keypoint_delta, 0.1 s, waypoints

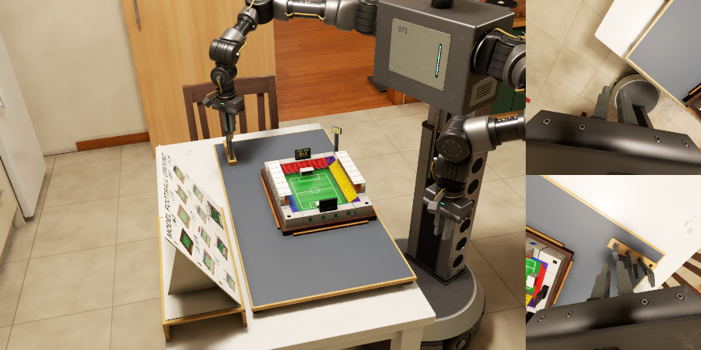R -170 904 1661, 1 100 0, -82 1 58, 13. L 409 903 1040, 0 100 0, -58 0 81, 15. Base. Camera 1090, -3 56 83, 100 6 0

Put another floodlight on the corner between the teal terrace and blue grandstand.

R496504502497500501496499500 L500500500501500499501500499 B500500500
